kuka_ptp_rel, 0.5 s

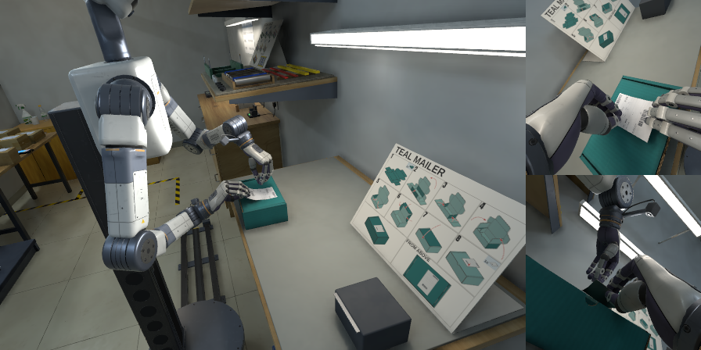R joints -13 23 -63 97 60 73 -65, 343 -47 1018, 95 1 -30, 30 6 95, 0, tips 16 40 123, 20 51 124, 5 49 124, -13 47 122, -27 49 109. L joints 22 21 -51 118 26 -77 21, 407 -25 1037, -9 -7 -99, -74 67 2, 0, tips 14 -42 124, 21 -51 126, 4 -49 125, -12 -51 121, -27 -53 110. Torso joints 915. Base. Camera 223 -959 1540, 18 87 -45, 96 -26 -11

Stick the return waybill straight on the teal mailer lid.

R: PTP_REL {A1 0.00, A2 0.05, A3 0.02, A4 0.02, A5 0.02, A6 0.01, A7 0.05}
L: PTP_REL {A1 -1.19, A2 -3.17, A3 -2.78, A4 -4.50, A5 -4.01, A6 3.05, A7 0.43}
